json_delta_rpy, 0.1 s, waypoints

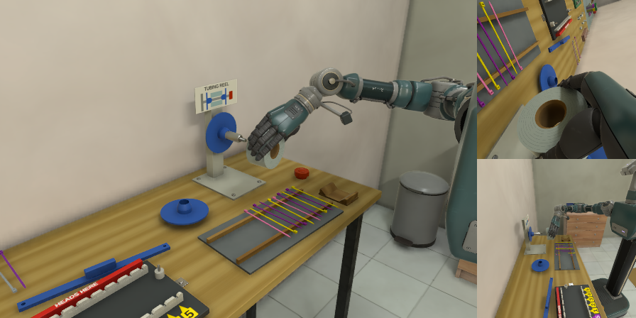R 527 -219 142, 54 1 -84, 7 100 6, 96, tips 14 -9 123, 22 106 124, 4 102 126, -13 99 122, -28 98 106. Base. Camera 126 598 511, 47 -78 -40, -86 -52 0

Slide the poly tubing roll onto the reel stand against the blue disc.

{"arm": {"position": {"x": 15.1, "y": 10.1, "z": 5.7}, "rotation": {"roll": 1.4, "pitch": 1.1, "yaw": -7.6}, "grip": 0.87, "thumb": {"thumb_x": -1.4, "thumb_y": 32.8, "thumb_z": 3.2}, "index": {"index_x": -1.8, "index_y": -22.8, "index_z": 5.0}, "middle": {"middle_x": -0.1, "middle_y": -11.2, "middle_z": 0.7}, "ring": {"ring_x": 0.0, "ring_y": -5.5, "ring_z": 0.5}, "little": {"little_x": 0.3, "little_y": 1.5, "little_z": -1.3}}, "base": {"forward": 0.2, "left": 0.1, "turn_left": 0.0}}
